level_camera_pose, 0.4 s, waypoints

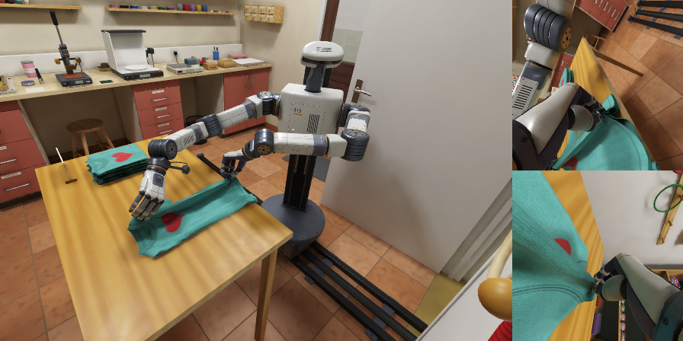R -324 557 562, -51 76 -40, 53 -9 -85, 0, tips 15 40 125, 21 55 127, 3 49 127, -12 47 121, -27 49 110. L -74 572 814, -31 92 -24, 67 3 -74, 0, tips 15 -44 124, 23 -54 127, 5 -43 124, -12 -47 122, -28 -49 110. Base. Camera 625, 3 55 83, 100 -5 0
R419639390449576460553491415000t500500500i500500500m500500500r500500500l500500500 L482643454469592476567503426000t500500500i500500500m500500500r500500500l500500500 B500500500

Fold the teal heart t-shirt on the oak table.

R423634387448576461553492415000t506544474i498473487m502486492r500501500 L484640451469592475567502426000t506462477i495528486m501508495l500499500
